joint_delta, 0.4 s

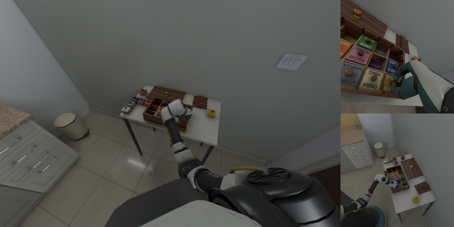R joints 22 -4 87 -33 -89 53, 509 -285 88, -4 3 -100, 53 -85 -5, 16, tips 15 31 125, 24 62 125, 7 62 126, -10 42 56, -22 41 51. Torso joints 447. Base. Camera 66 -30 699, 63 -23 -74, -35 -94 0

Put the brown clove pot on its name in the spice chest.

R517499528498461476501t500500500i500501500m500501499r500498508l501498506 B500500500
